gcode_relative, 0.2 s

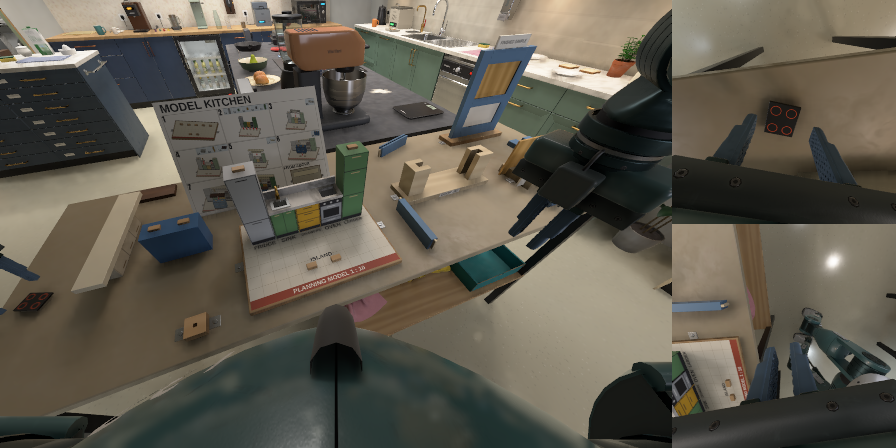R 310 -265 232, 1 0 -100, -87 -50 -1, 16. L 315 647 47, 0 -13 -99, 100 1 -1, 62. Base. Head 0 47. Camera 109 0 467, 68 0 -73, 0 -100 0

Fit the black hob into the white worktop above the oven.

T2 G91 G1 X-1.9 Y-1.1 Z-14.6 A0.0 B0.0 C0.5 S61.8
